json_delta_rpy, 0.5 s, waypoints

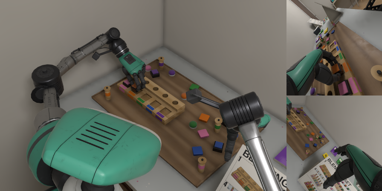R 418 -112 360, 0 -1 -100, 91 42 0, 96, tips 15 -12 123, 21 106 124, 4 106 125, -13 107 122, -28 104 102. L 507 479 65, 14 -12 -98, -13 98 -14, 30, tips 15 -24 124, 24 -69 125, 7 -69 125, -10 -43 56, -22 -42 51. Base. Camera -60 -443 1009, 40 61 -68, 83 -56 -2

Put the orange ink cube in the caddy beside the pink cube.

{"right": {"position": {"x": 0.2, "y": -0.1, "z": -0.1}}, "left": {"position": {"x": -0.9, "y": 1.6, "z": -13.8}, "rotation": {"roll": 3.6, "pitch": 4.3, "yaw": -0.3}, "grip": 0.16, "thumb": {"thumb_x": 0.7, "thumb_y": -3.1, "thumb_z": -1.0}, "index": {"index_x": -0.8, "index_y": 1.4, "index_z": -0.5}, "middle": {"middle_x": -0.6, "middle_y": 2.5, "middle_z": -1.0}, "ring": {"ring_x": 0.1, "ring_y": 1.6, "ring_z": 3.6}, "little": {"little_x": 0.9, "little_y": 1.6, "little_z": 2.6}}}
